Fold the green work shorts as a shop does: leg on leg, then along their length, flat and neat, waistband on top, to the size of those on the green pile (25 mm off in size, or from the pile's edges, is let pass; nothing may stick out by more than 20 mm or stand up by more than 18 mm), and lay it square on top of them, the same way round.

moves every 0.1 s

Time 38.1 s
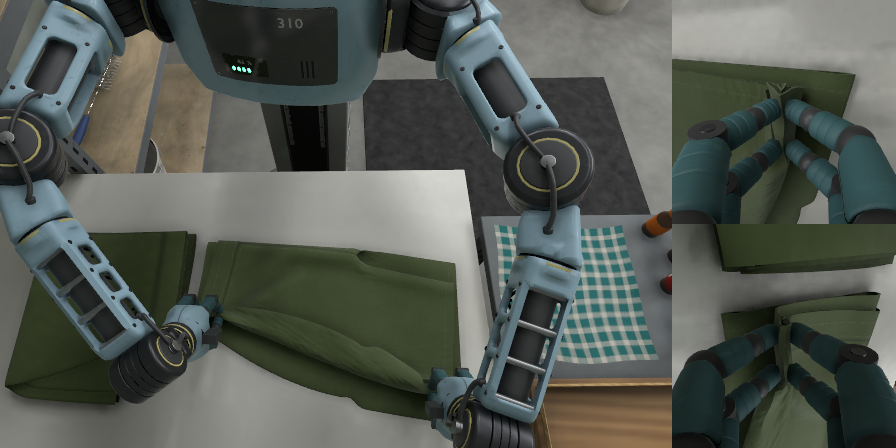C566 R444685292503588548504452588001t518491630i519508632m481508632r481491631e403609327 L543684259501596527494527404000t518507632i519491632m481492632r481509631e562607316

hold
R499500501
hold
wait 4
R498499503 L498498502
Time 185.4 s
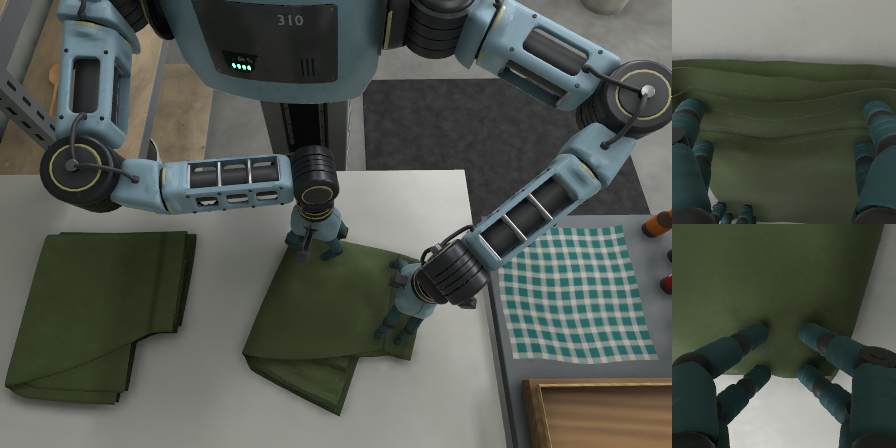C566 R491687325498600491403500525021t518481631i519519631m481518631r481481631e417624328 L527689298476597507474500403112t519566631i519434631m481434631r481566631e594610342

R499506500
R499506501
R499507501m500502501
R499507501
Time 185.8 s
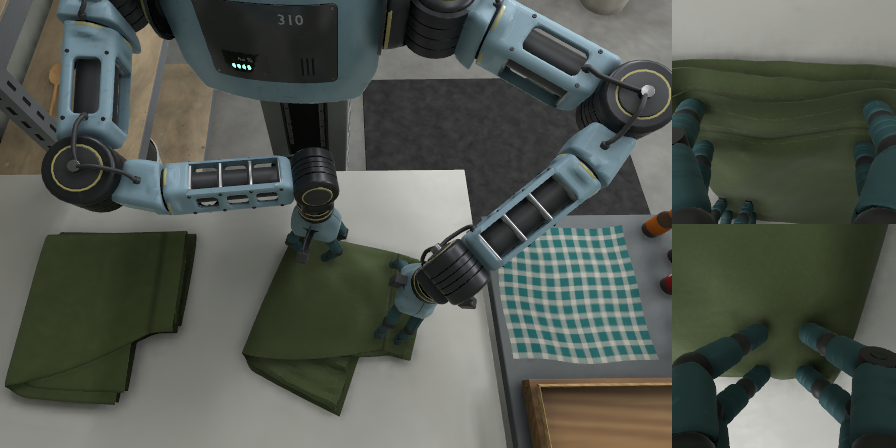C566 R491689325498600491403500525021t518481631i519519631m481517630r481481631e417625328 L527689298476597507474500403112t519566631i519434631m481434631r481566631e594610342

Rm500503502
R499500500t501500500m500504502 L499500500
Li500503501
Rm500505503
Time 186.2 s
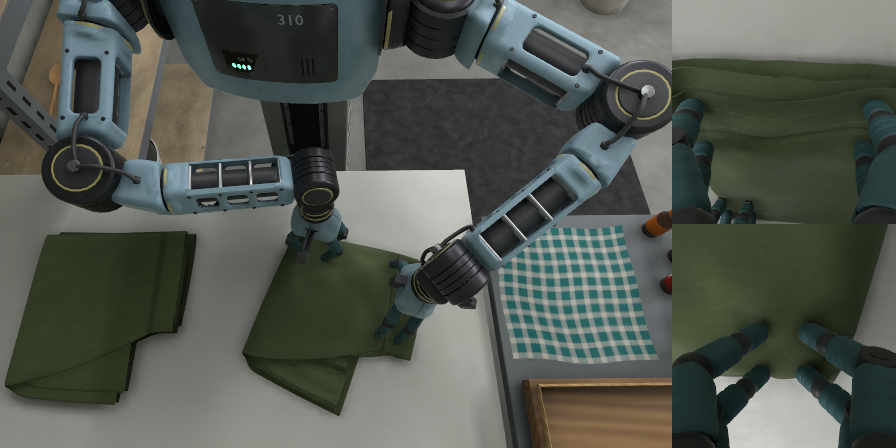C566 R491688325498600491403500525021t519481631i519519631m481517630r481481631e417625328 L527689298476597507474500403112t519566631i519434631m481434631r481566631e594610342

Ri500501501r500500501
Rm500505502
hold
R499502500m500506501 Lt500499501
R499504500t499500500
R499505500 Lt500499500i500503500
R499506500m500506502r500499500
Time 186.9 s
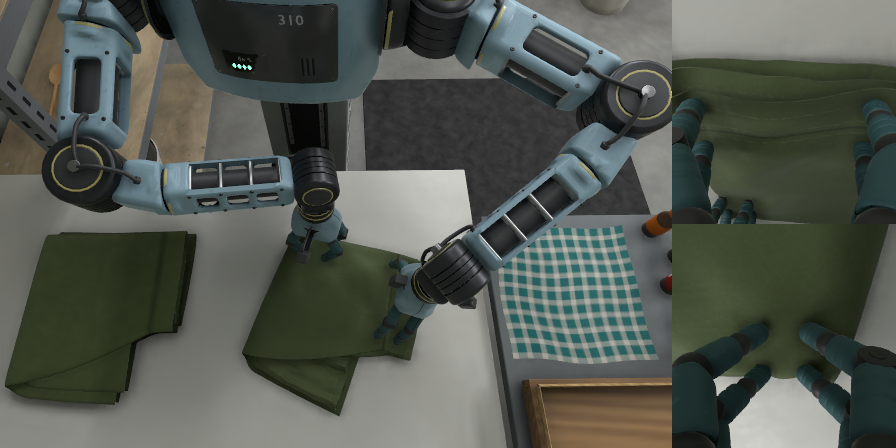C566 R492688325498600491403500525022t518481631i519519632m481518631r481481632e417625328 L527689298476597507474500403112t519566632i519435631m481434631r481566631e594610342

R499507500
Rm500507502 Li500502501
Rt500499500r500499500 Li500501501
R498507499i500500499
Li500501501
Rm500508503
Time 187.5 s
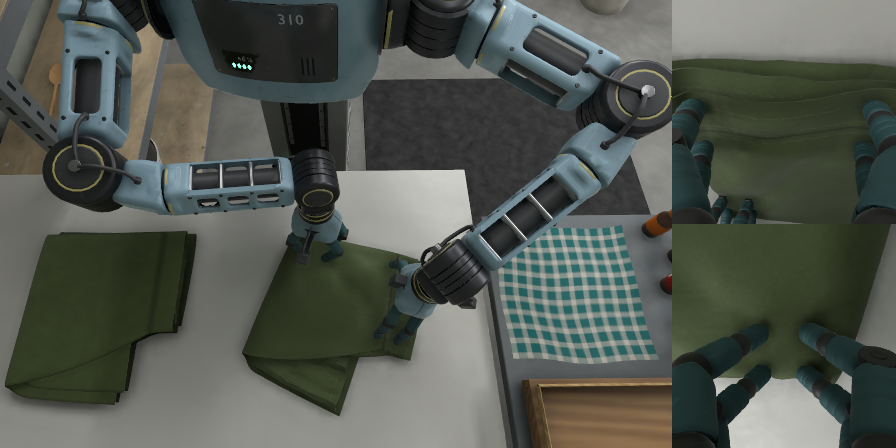C566 R492689325498600491403500525021t518481631i519519631m481518630r481481631e417625328 L527689298476597507474500403112t519566631i519435631m481434631r481566631e594610342

R499507500i500501500
R499508500r500499500 Lt500500501
Rt501499500r500498500 Li500501501
Rm500509503
Ri500501501m500509504
R498507499m500508503 Lt500500499i500501500
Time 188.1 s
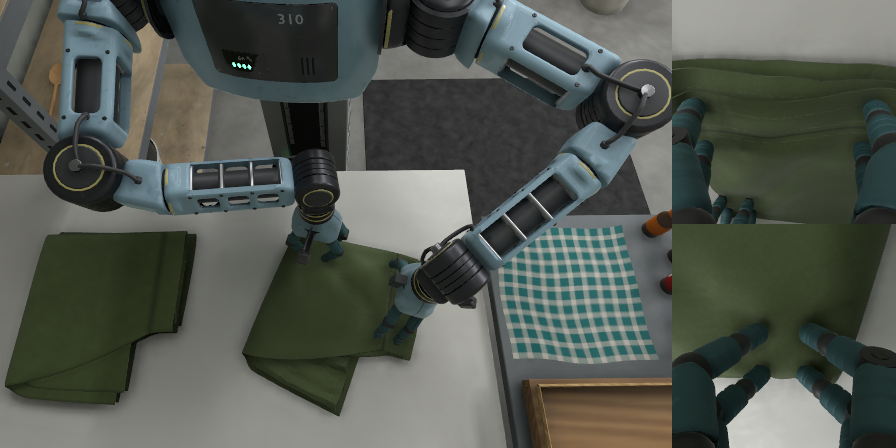C566 R492689325497600491403500525022t519481631i519519631m481518630r481481630e417625328 L527689298476597507474500403112t519566632i519435632m481434631r481566631e594610342

Rt500502499i500496499m500498500r500504499 Li500500499
Rt500506498i500490497m500492498r500509497 Lt500500499
Rm500492498r500510497
R499507500
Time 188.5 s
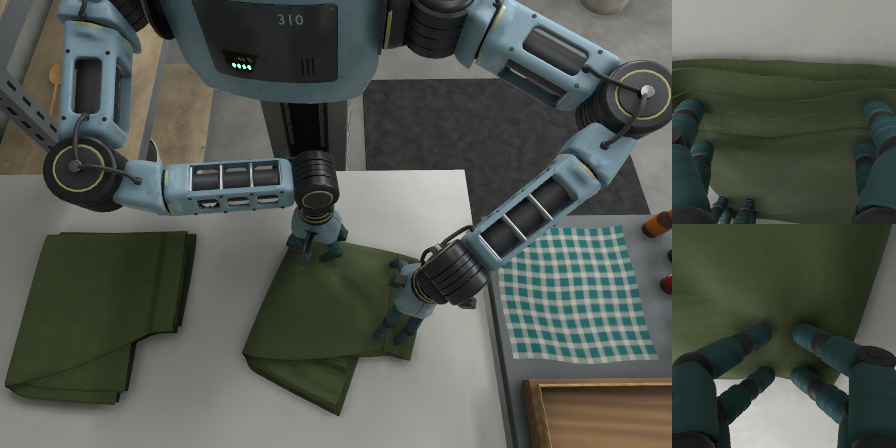C566 R491690325497600491403500525012t519484629i519513629m481512628r481486629e417625328 L527689298476597507474500403112t518566631i519434631m481434631r481566631e594610342

R499506500t500502500i500498499m500499501r500503500 L500500501
R499506500t500501501i500501501m500501502r500500501
R499507500t500500501i500503501m500503502r500499501 Li500500501
hold
R499508500i500503501r500499501 Lt500499501
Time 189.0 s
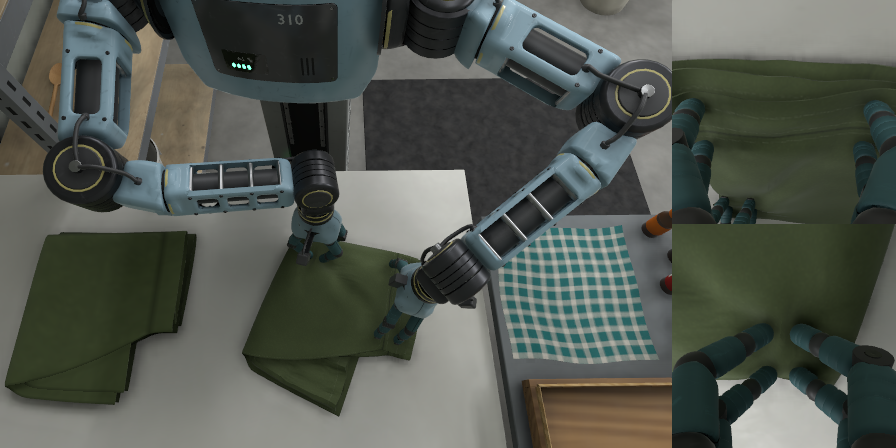C566 R492690325498600491403500525011t519485630i519513629m481512628r481487629e417625328 L527689298476597507474500403112t518566631i519434631m481434631r481566631e594610342

Rt500499501m500503503r500498501
Ri500503501m500504503
Rr500497501
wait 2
R498507500t500498500i500503501m500505503r500497501
R498505500t500493501i500508502m500510504r500492502
R499503500t500487501i500514502m500516504r500486502
R499501500t500485501i500516502m500519504r500484502 Li500500499
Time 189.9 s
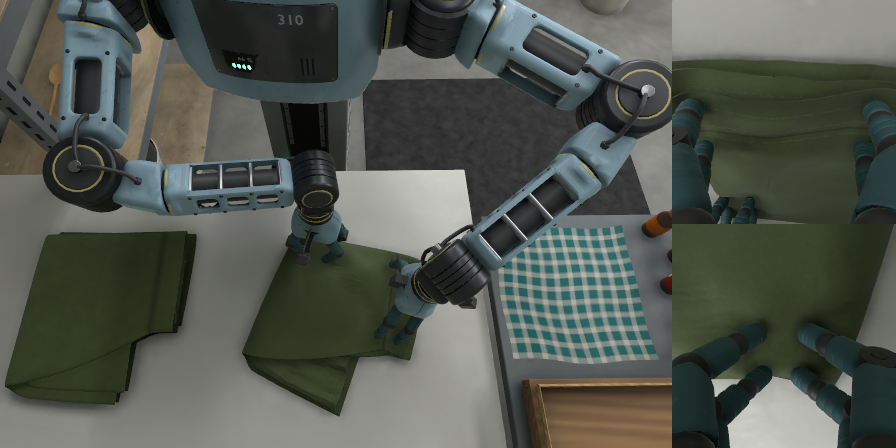C566 R492690325498600491403500525026t519478631i519520630m481514628r481480630e417625328 L527689298476597507474500403112t518566631i519434631m481434631r481566631e594610342

R499498500t500487500i500515501m500521503r500484501
R498494500t499490500i500513500m500523503r500486500
R497489500t499493500i500510500m500523503r500489500 Li500501500
R497485499i500507500m500519502 Lt501500500
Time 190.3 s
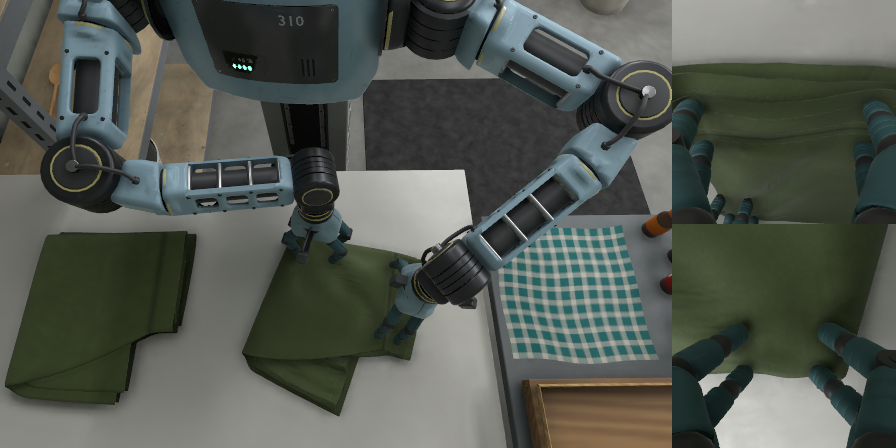C566 R491687325498600491403500525052t518466631i519534631m481532631r481465631e417624328 L527689298476597507474500403112t518566631i519434630m481434631r481566631e594610342

R497482499t500499500i500501500m500506501r500498500
R497481498t500507499i500488499m500486498r500511499
R495482495t500517497i500474494m500468492r500526494 Li500501501
R492483491t500502500i500499500m500498499r500503500
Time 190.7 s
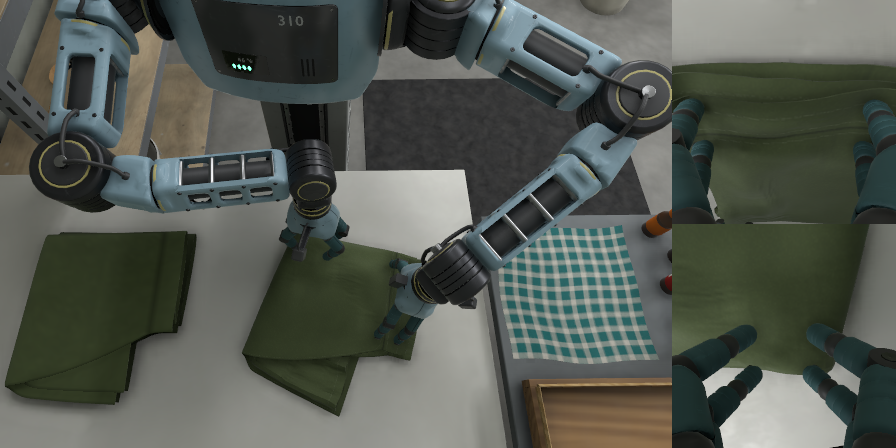C566 R490681323498600490403500525028t518476629i519520629m481518628r481479629e416621327 L527689298476597507474500403112t519566631i519434631m481434631r481566631e595610342

R488485487i500507501m500508501
R485486485
R482488482
R482490482
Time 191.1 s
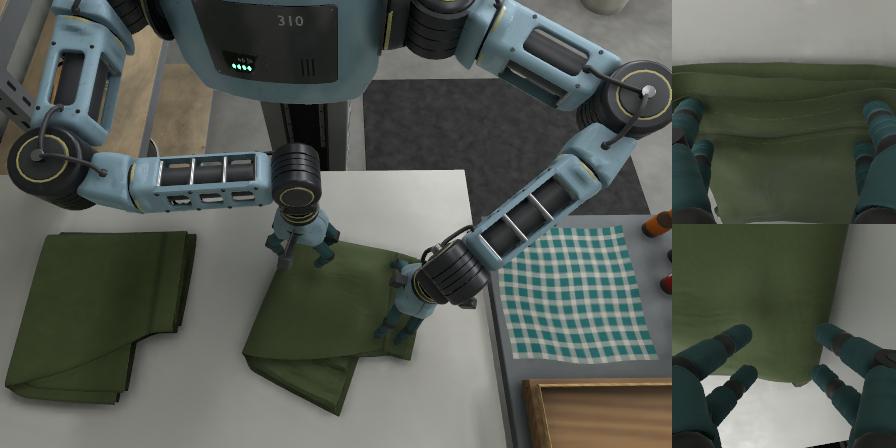C566 R485676318498600491403500525045t518469631i519530631m481530631r481470631e411619327 L527689298476597507474500404112t519566631i519434631m481434631r481566631e595610342

R482492482
R484494484
R489496490 Li500502501
R494498495
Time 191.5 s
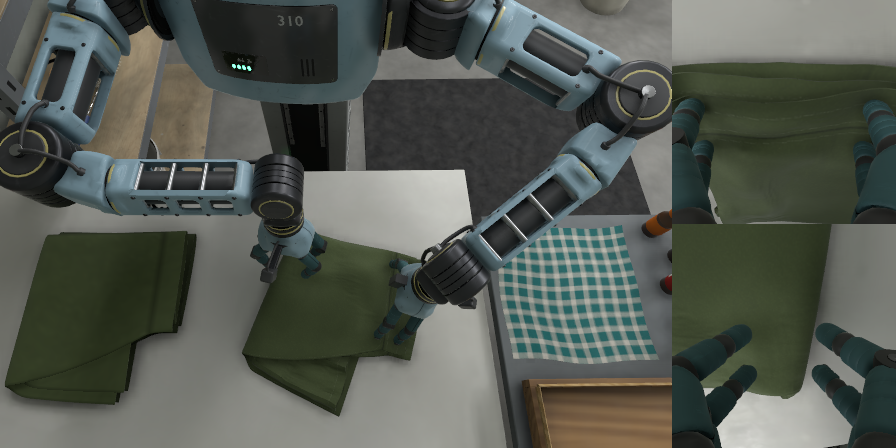C566 R480674313498600491403500525045t518469631i519531631m481531631r481470631e406617327 L527689298476597507474500404112t519566631i519434631m481434631r481566631e595610342

hold
hold
hold
R502501505501501500500
R505502510
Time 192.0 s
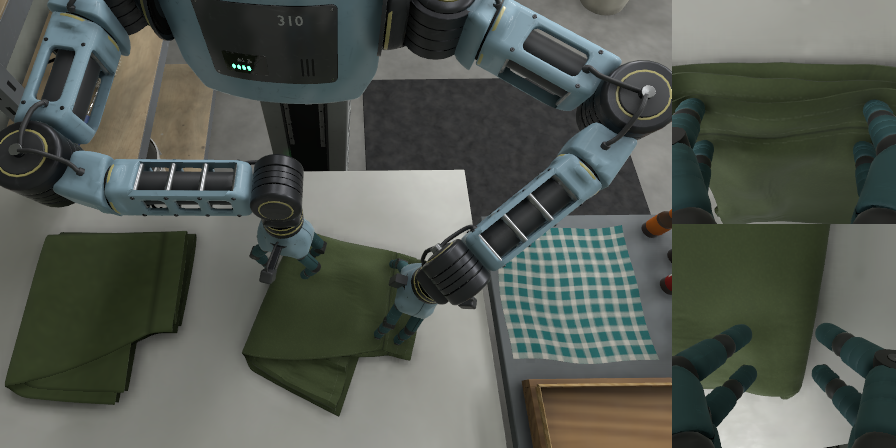C566 R481675314498600491403500526045t518469631i519531631m481531631r481470631e406617327 L527689298476597507474500404112t519566631i519434631m481434631r481566631e595610342

R507503515502502499500
R508504518503502499500
R509505519504503499500
R509507518504503499500 Li500501500
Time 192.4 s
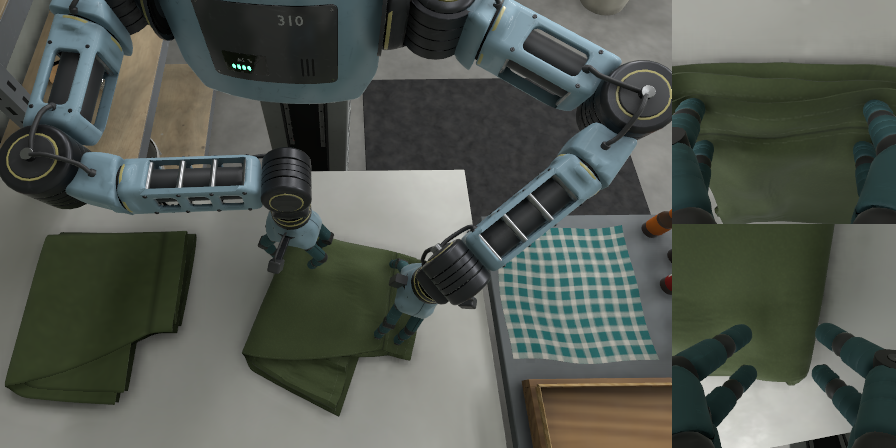C566 R484676319498600494404500528045t518469631i519531631m481531631r481470631e408618327 L527689298476597507474500404112t519566631i519434631m481434631r481566631e595610342

R508508517504504499500
R507509516504503498500
R506509514504503499500
R504510511503502499500
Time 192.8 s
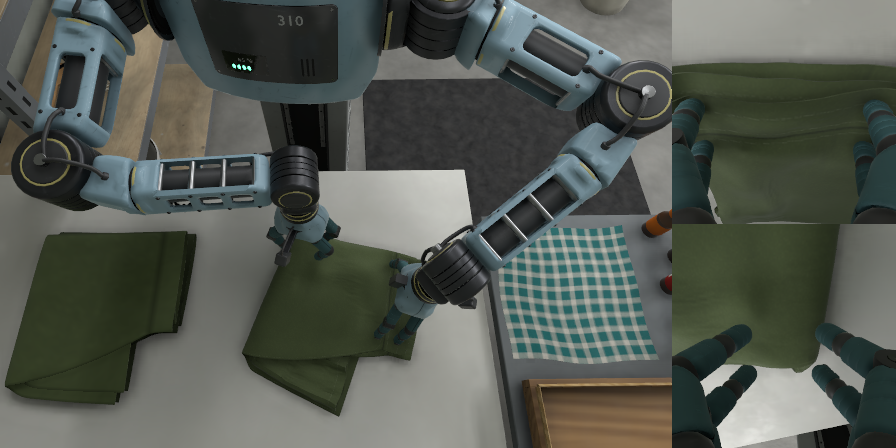C566 R487679324500600499405500532045t518469631i519531631m481531631r481470631e410621327 L527689298476597507474500404112t519566631i519434631m481434631r481566631e595610342

R503510508
R502511507
R502510505
R501509504
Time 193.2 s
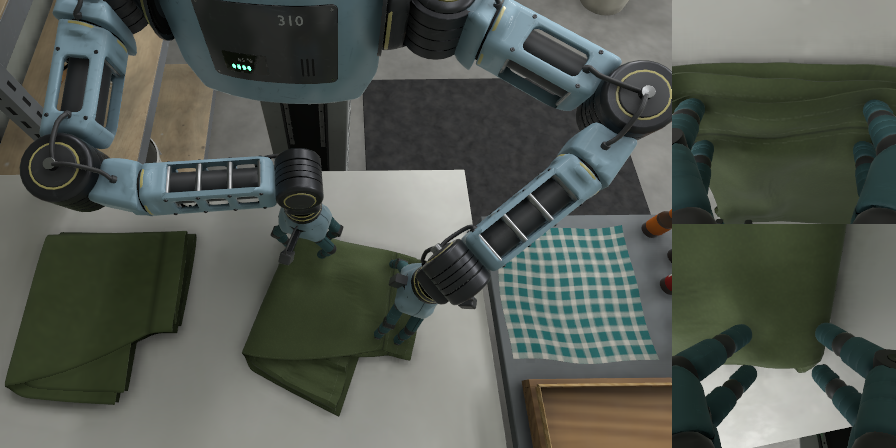C566 R488683326500600500405500533045t518469631i519531631m481531631r481470631e411623328 L527689298476597507474500404112t519566631i519434631m481434631r481566631e595610342

hold
Lt500499500
hold
hold
R499501501 Li500502501
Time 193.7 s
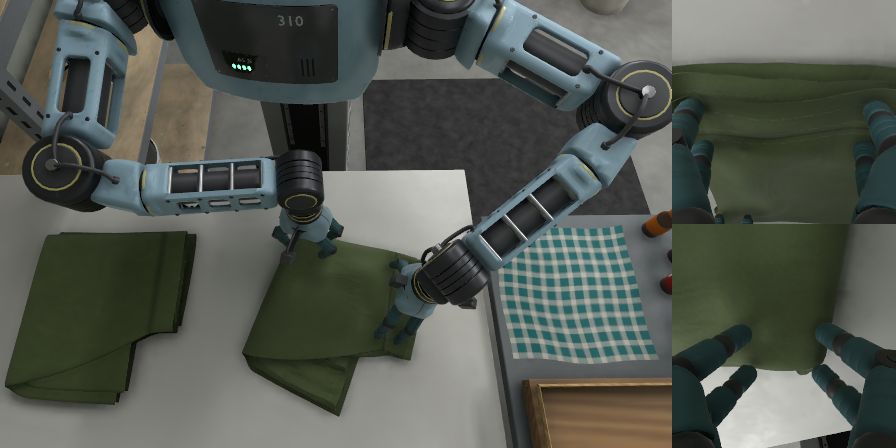C566 R488684326500600500405500532045t518469631i519531631m481531631r481470631e412624328 L527689298476597507474500404112t518566631i519434631m481434631r481566631e595610342

R499503501
R499505501 Lt501500500
R499506501
R499506501
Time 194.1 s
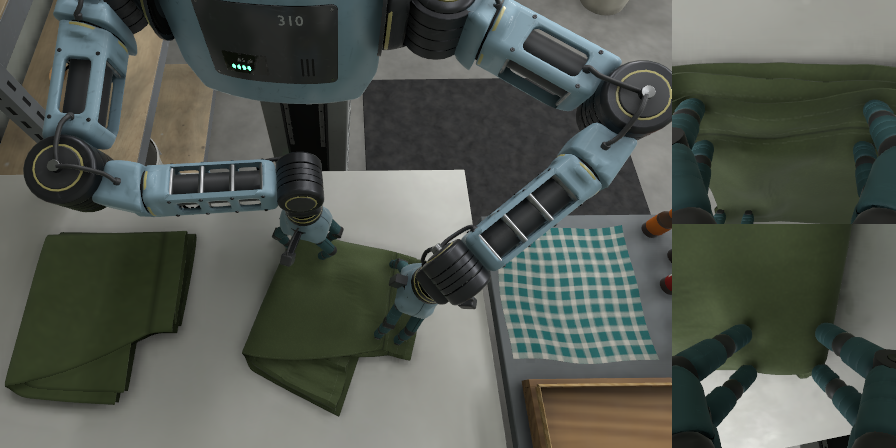C566 R488685326500600500405500532045t518469631i519531631m481531631r481470631e412624328 L527689298476597507474500404112t519566631i519434631m481434631r481566631e594610342

R499506501
R499506501
R499506501
R499506500500499500500
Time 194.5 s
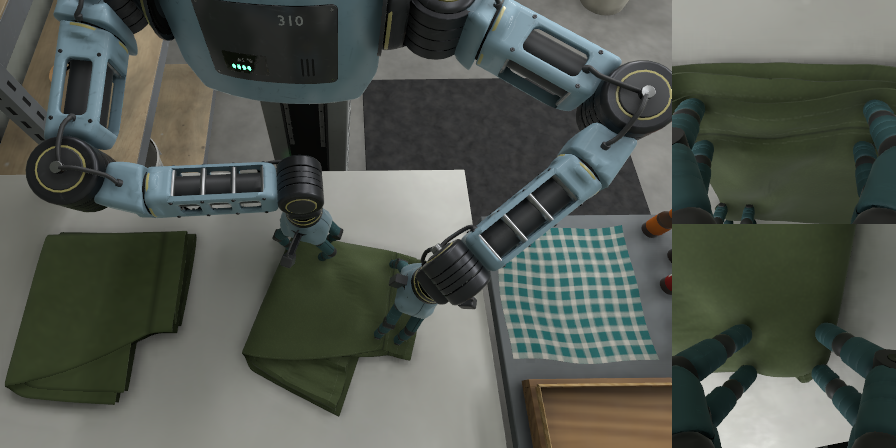C566 R488687326500600500405500532045t518469631i519531631m481531631r481470631e412625328 L527689298476597507474500404112t519566631i519434631m481434631r481566631e594610342

R499506500
R500506500 Lt500500501
R500507501t501500501m500501501
R499506501
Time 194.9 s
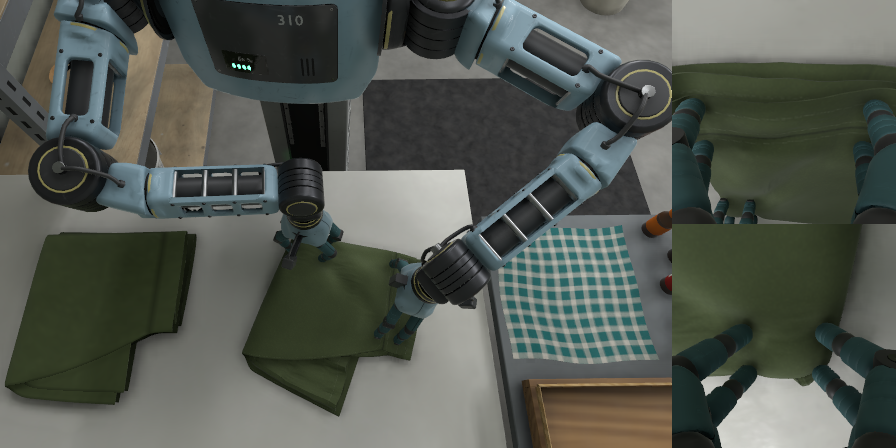C566 R488689326500600500405500532045t519470631i519531631m481531631r481470631e412626329 L527689298476597507474500404112t519566632i519434631m481434631r481566631e594610342

R499505500r500499501
hold
R499500500500500500500t500498501 L499500500
Rt500498500r500499500 Lt500499500
Rr500498500
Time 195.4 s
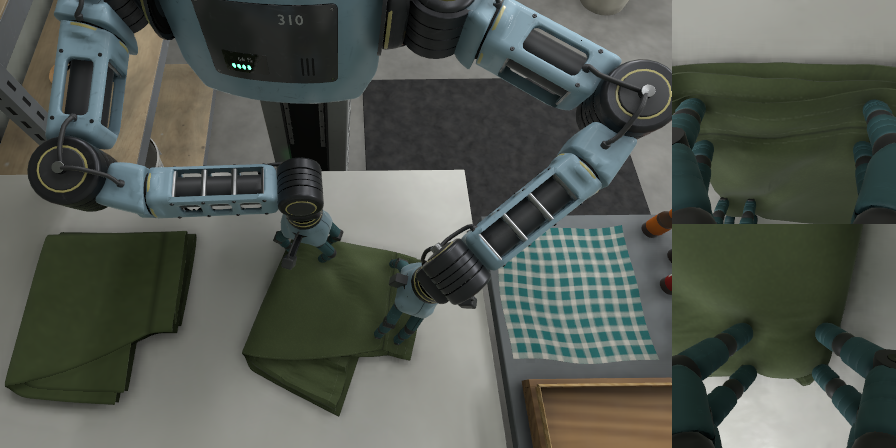C566 R488689326501600500405501532045t519470631i519531631m481531631r481469631e412626329 L527689298476597507474500403112t518566632i519434631m481434631r481566631e594610342

Rt500498500 Lt501499499i500501500
Ri500501501
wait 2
R499502501 Li500501501
R499504501
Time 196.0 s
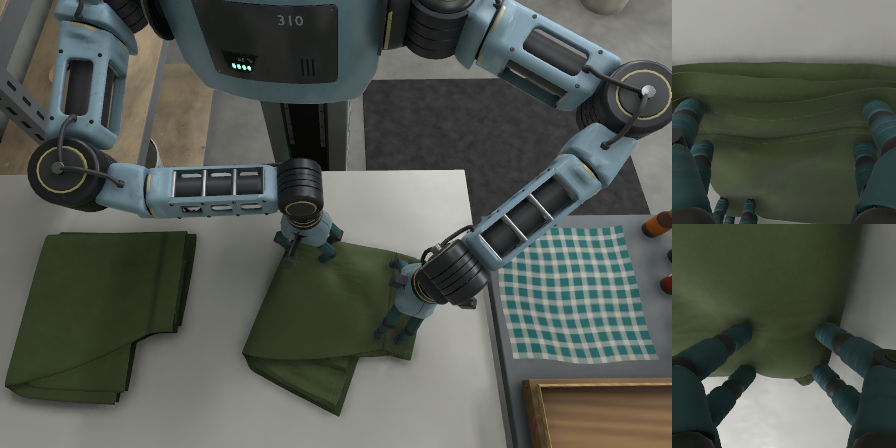C566 R488689326500600500405500532045t519469631i519531632m481531631r481469631e412626329 L527689298476597507474500404112t519566630i519434631m481434631r481566631e594610342

R499505501 Lt500500501
hold
R499505501
R499505500t500497501i500501500
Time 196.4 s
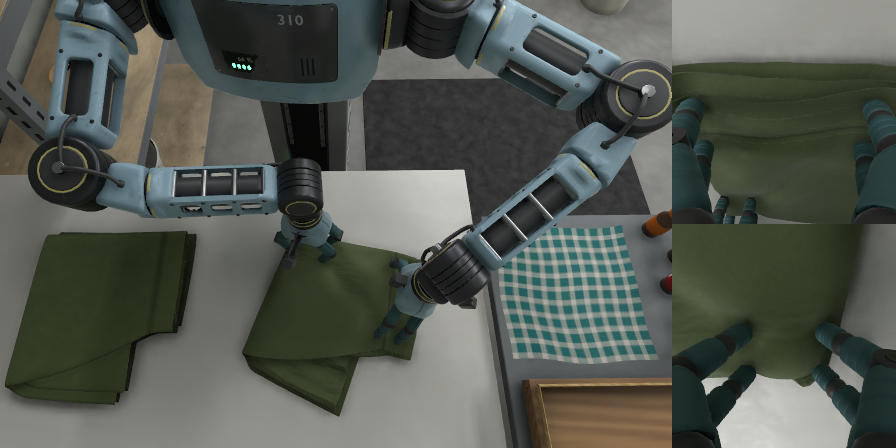C566 R488690326501600499405501532045t519470631i519531631m481531631r481469631e412626329 L527689298476597507474500404112t519566631i519434631m481434631r481566631e594610342

R499505500
R499506500
Rm500500499 Lt500501500
Ri500501499 Li500501500
hold
Rt500497500m500501500r500499501
R499506501i500501500
Lt500500499
Rt500496501i500501501m500501501
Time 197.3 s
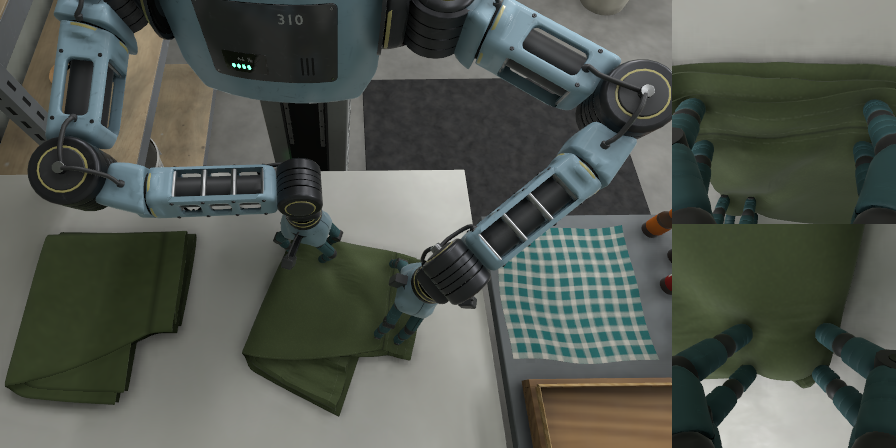C566 R488690326501600499405501532045t519469630i519531630m481531630r481469631e411626329 L527689298476597507474500403112t519566631i519434631m481434631r481566631e594610342

hold
R499506501
Rr500499500
hold
Ri500502501
hold
Lt500499501
Rr500498500
Rt500496502
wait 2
Rt500495501
R499503501 Li500501500
R499499501i500502500 Li500500501
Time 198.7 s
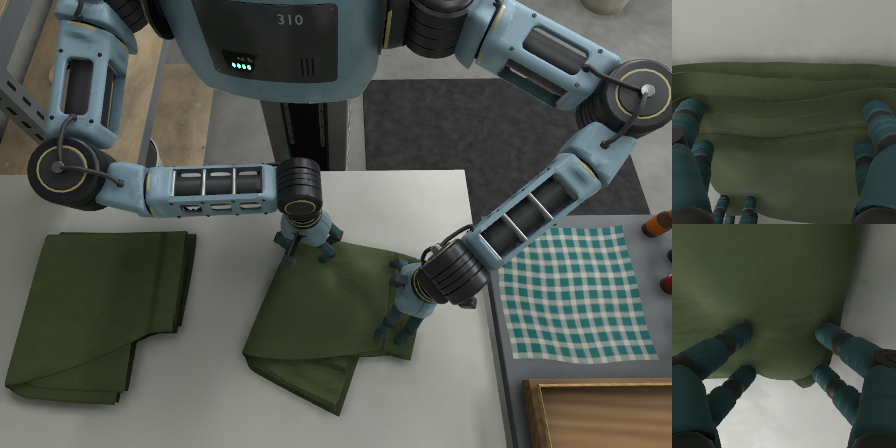C566 R488690326501600499405501532045t518469631i519531631m481531631r481469631e411626329 L527689298476597507474500403112t519566631i519434631m481434631r481566631e594610342

R499495501 Li500500501
R499491501
R500486501 Li500501500
R500483501t500498500i500499500r500501500 Lt500501500
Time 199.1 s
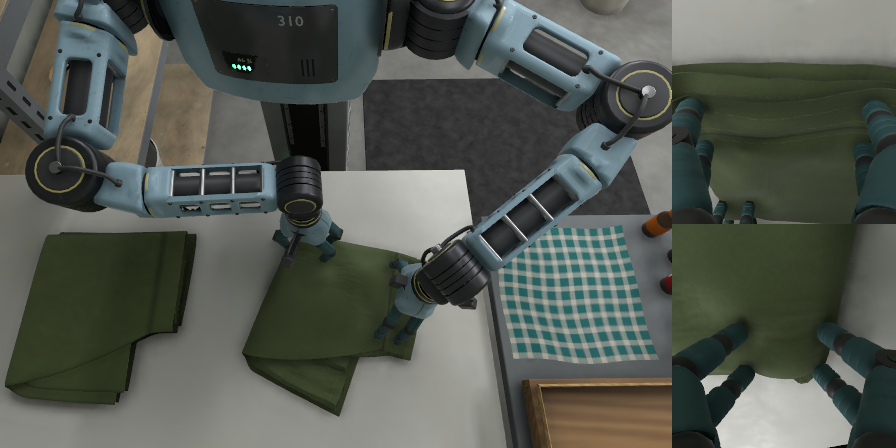C566 R488687326500600500405501532050t518465632i519532631m481532631r481468631e411625328 L527689298476597507474500403112t518565631i519434632m481434631r481566631e594610342

R499482500t500501499m500499500
R498482499t500503499
R495481494t500504499 Lt500500499i500501500
R492481488
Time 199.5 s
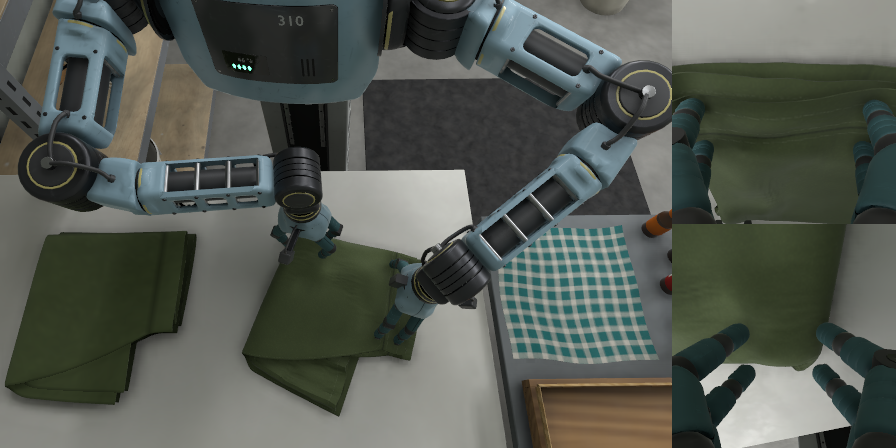C566 R487681326500600500405500532047t518468631i519532631m481531631r481468631e411622328 L527689298476597507474500403112t518566631i519434631m481434631r481566631e595610342

R489482482501500501500
R486482477 Li500501500
R483483473
R482484471
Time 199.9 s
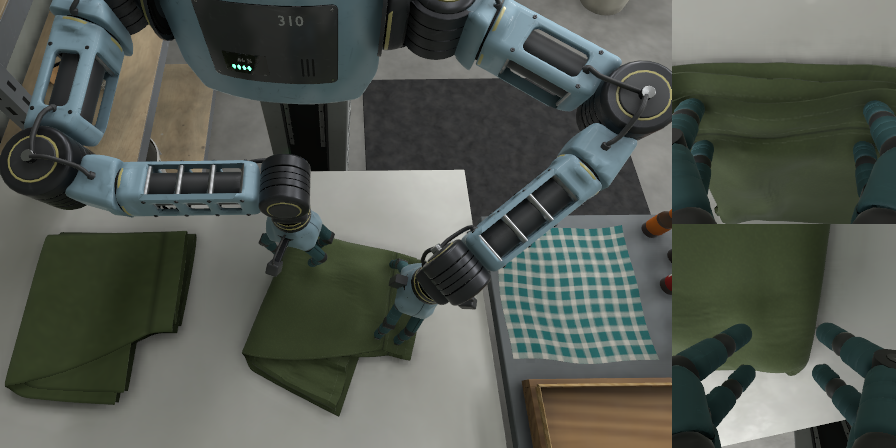C566 R483675319500600501405499532046t518469631i519531631m481531631r481468631e407619327 L527689298476597507474500403112t518566630i519434631m481434631r481566631e594610342

R481486469
R482487470
R483489472 Lt501500501
R485491477500499501500
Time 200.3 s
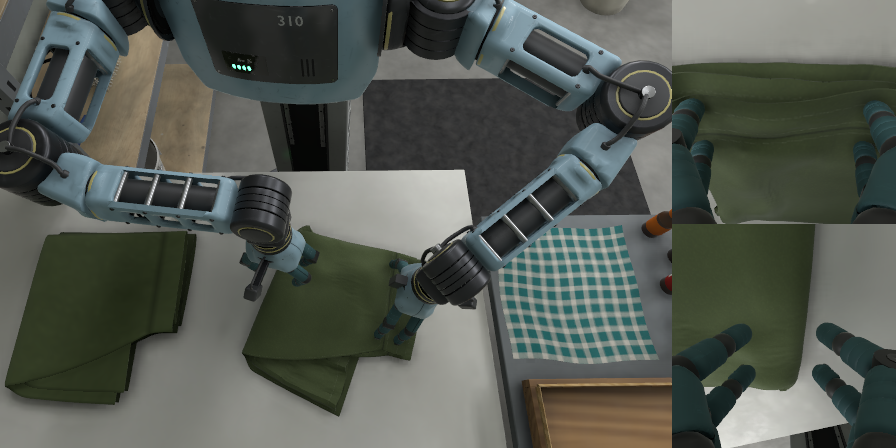C566 R477670309500600501405499532046t518469631i519531631m481531631r481468631e403616328 L527689298476597507474500403112t518566631i519434631m481434631r481566631e595610342

R490494485
R495497493
L500500501i500501501
hold
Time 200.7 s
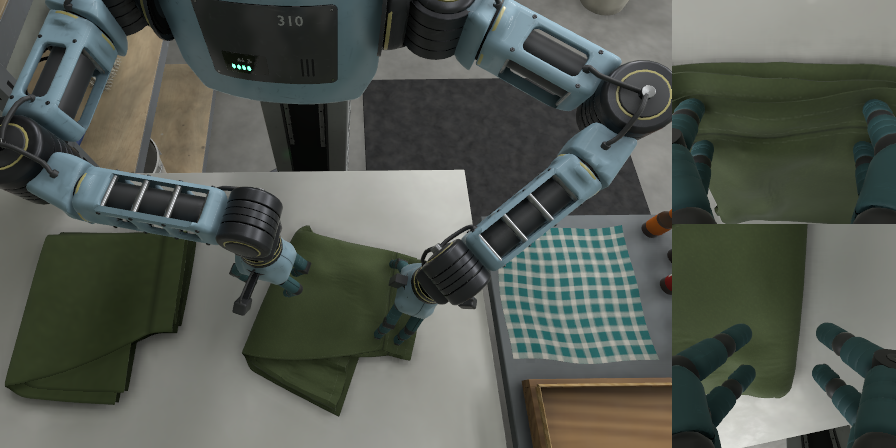C566 R474669305499600501405498531046t518469631i519531631m481531631r481468631e402615328 L527689298476597507474500403112t519566631i519434631m481434631r481566631e595610342

hold
L499497501
L499494501
L499490501
L499487501
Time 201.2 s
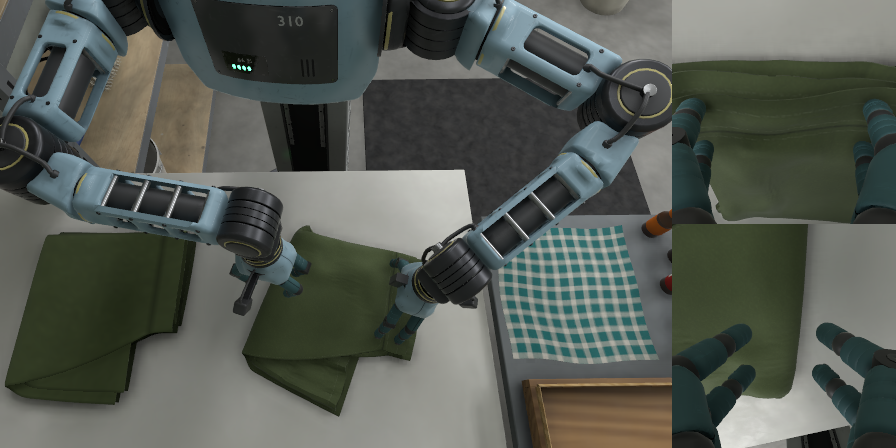C566 R474669304499600501405498531046t518469631i519531631m481531631r481468631e402615328 L527688298476597507474500403112t519566631i519434631m481434631r481566631e595609342

L499484501i500499500
L499481501t499500500
L500479503499500498500
L501477505499500496500
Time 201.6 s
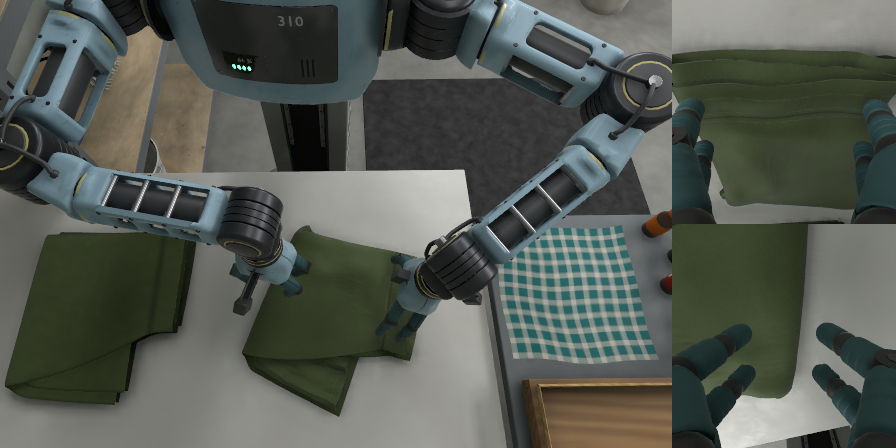C566 R474669305499600501405498531046t518469631i519531631m481531631r481468631e402615328 L527682298477597507474500403112t518566631i519433631m481434631r481566631e596608344

L504475509499500494500
L506474513499500494500
L508474517499500494500
L509474520499500494500
